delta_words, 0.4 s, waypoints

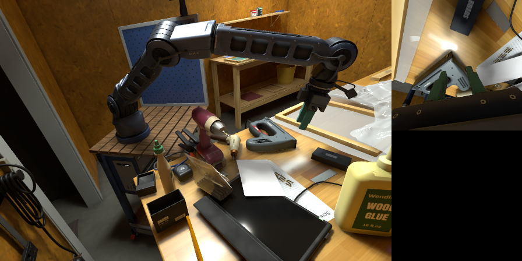R 314 356 592, -25 97 7, -26 0 -96, 40. Camera 1396, -7 49 87, 99 14 0

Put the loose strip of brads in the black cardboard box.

R right 32 down 28 near 81 ccw 30 tipleft 6
